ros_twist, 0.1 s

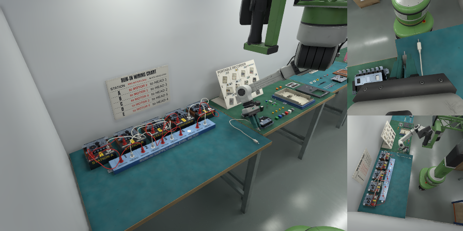R 587 -137 71, -60 2 -80, 3 100 0, 12. Base. Camera -19 802 812, 73 -43 -53, -54 -84 -5

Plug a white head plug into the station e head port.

twist: {linear: {x: 0.189, y: -0.008, z: 0.099}, angular: {x: -0.02, y: -0.99, z: 0.20}}
gripper: {position: 0.000}
cmd_vel: {linear: {x: 0.000, y: 0.000}, angular: {z: 0.00}}
